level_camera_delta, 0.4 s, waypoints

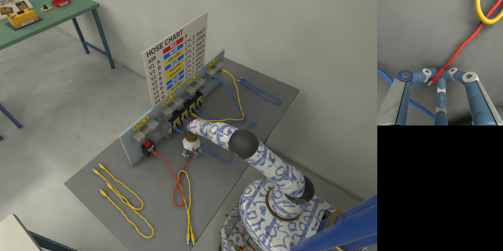R 14 1031 610, 1 100 -1, -94 1 34, 7, tips 0 -16 143, 8 6 141, -4 6 141. Base. Camera 1042, 0 79 61, 100 0 0

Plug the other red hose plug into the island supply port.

R499481500500500501493t500512495i490493494m508492494 B500500500
